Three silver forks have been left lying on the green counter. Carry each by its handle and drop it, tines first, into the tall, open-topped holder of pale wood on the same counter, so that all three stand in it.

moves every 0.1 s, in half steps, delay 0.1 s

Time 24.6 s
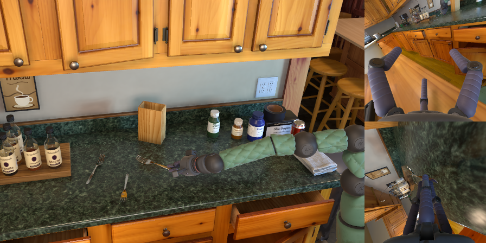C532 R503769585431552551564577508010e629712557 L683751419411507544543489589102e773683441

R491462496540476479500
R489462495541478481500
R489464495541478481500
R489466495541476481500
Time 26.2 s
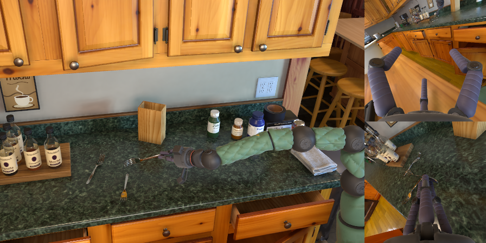C532 R494751581423536552557503582010e625705556 L683751419411507544543489589102e773683441

R483480490541476481500
R482480492541478481500
R482480492541478481500
R483482490542476480500
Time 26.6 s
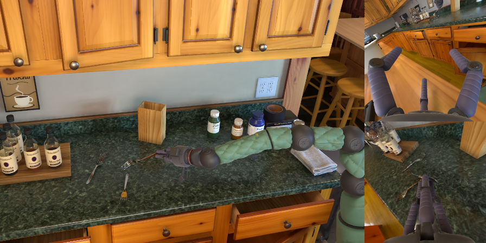C532 R490748579420533550545478587010e623704556 L683751419411507544543489589102e773683441

R481482489540476479500
R483482490540476481500
R483484490540476481500
R483484490541476481500
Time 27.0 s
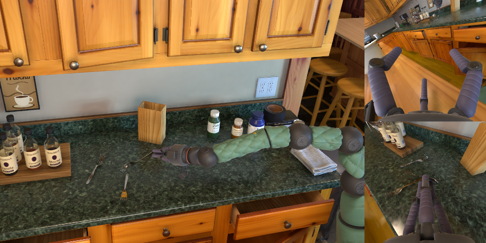C532 R487745577417531546528452583010e621702556 L683751419411507544543489589102e773683441

R481484489541476481500
R481488489541476481500
R481488489541476481500
R483488490541476481500
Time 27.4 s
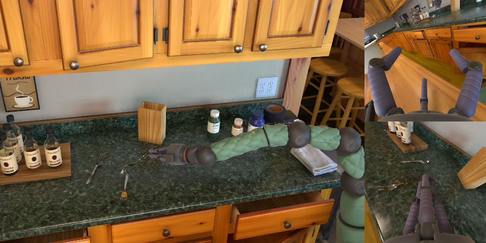C532 R483744575414530542511432572010e620701557 L683751419411507544543489589102e773683441

R483490490540476481500
R483490490540476481500
R483492490540476481500
R484492491541476481500
